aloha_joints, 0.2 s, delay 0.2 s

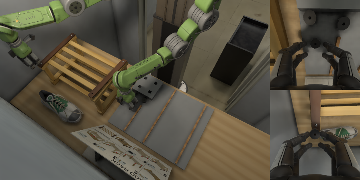R joints 25 50 23 27 137 123 22, 636 -453 234, 0 0 -100, -1 100 0, 25, tips 18 -20 147, 18 21 147, -18 17 146, -18 -16 146. L joints -23 -2 38 55 143 112 77, 479 32 32, 0 1 -100, -1 100 1, 43, tips 18 29 147, 18 -30 147, -18 -30 147, -18 30 146. Torso joints 828. Base. Camera 822 371 1024, -38 -31 -87, -57 82 -4
[-0.396, -0.028, 0.665, 0.961, 2.498, 1.955, 1.336, 0.34, 0.018, 0.029, 0.147, 0.018, -0.030, 0.147, -0.018, -0.030, 0.147, -0.018, 0.030, 0.146, 0.431, 0.875, 0.398, 0.469, 2.394, 2.155, 0.382, 0.20, 0.018, -0.020, 0.147, 0.018, 0.021, 0.147, -0.018, 0.017, 0.146, -0.018, -0.016, 0.146, 0.828, 0.000, 0.000, 0.000]

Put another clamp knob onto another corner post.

[-0.396, -0.028, 0.651, 0.963, 2.510, 1.930, 1.348, 0.34, 0.018, 0.029, 0.147, 0.018, -0.030, 0.147, -0.018, -0.029, 0.147, -0.018, 0.029, 0.146, 0.432, 0.876, 0.398, 0.468, 2.394, 2.156, 0.381, 0.08, 0.018, -0.017, 0.146, 0.018, 0.017, 0.146, -0.018, 0.018, 0.146, -0.018, -0.016, 0.146, 0.828, 0.000, 0.000, 0.000]
